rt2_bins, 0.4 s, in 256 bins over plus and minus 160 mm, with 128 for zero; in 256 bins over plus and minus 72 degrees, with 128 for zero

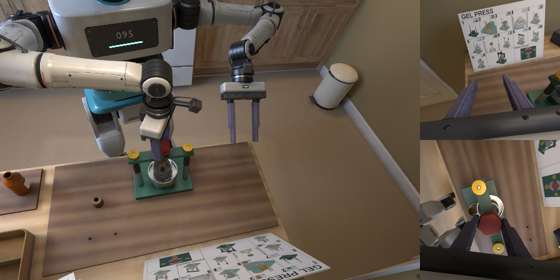R 453 -6 247, -1 0 -100, 79 -62 -1, 51. L 517 236 255, 74 -24 -62, -31 -95 0, 59. Base. Camera 840 -124 860, -48 35 -81, 44 89 12

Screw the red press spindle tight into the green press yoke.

0 128 128 127 128 127 58 165 128 128 128 128 128 128 138 128 128 128
